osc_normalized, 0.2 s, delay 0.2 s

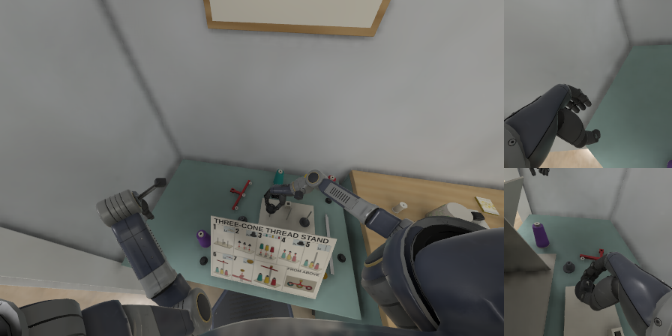R 422 -153 129, -32 34 -88, 71 71 1, 17, tips 15 29 124, 23 59 126, 6 63 125, -10 43 56, -22 41 51. L 422 319 257, 0 0 -100, -76 -64 0, 50, tips 15 -15 124, 21 -79 126, 4 -79 125, -12 -80 122, -27 -82 109. Base. Camera 108 -13 823, 61 -10 -78, -16 -99 0

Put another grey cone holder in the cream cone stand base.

[0.000, -0.001, -0.178, 0.000, 0.000, 0.000, 0.96, 0.000, 0.000, 0.000, 0.000, 0.000, 0.000, 0.000, 0.000, 0.000, 0.000, 0.000, 0.000, 0.000, 0.000, 0.000, 0.000, 0.000, 0.000, 0.000, 0.000, 0.000, -0.04, 0.000, 0.000, 0.000, 0.000, 0.000, 0.000, 0.000, 0.000, 0.000, 0.000, 0.000, 0.000, 0.000, 0.000, 0.000, 0.000, 0.000, 0.000]
